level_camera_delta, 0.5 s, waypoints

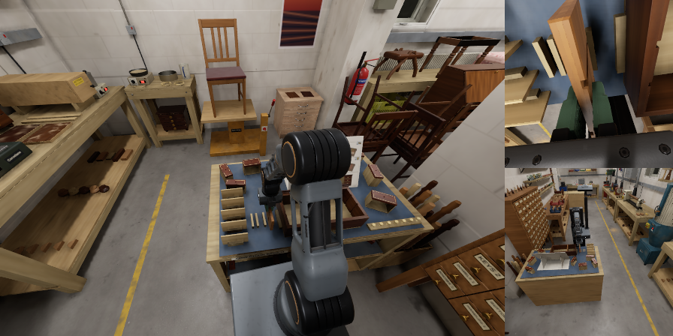R 75 658 420, 1 100 -9, 99 0 14, 12. Base. Head -11 45. Camera 1562, 0 70 71, 100 0 0

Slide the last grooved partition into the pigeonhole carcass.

R586437510499501500488 B500500499
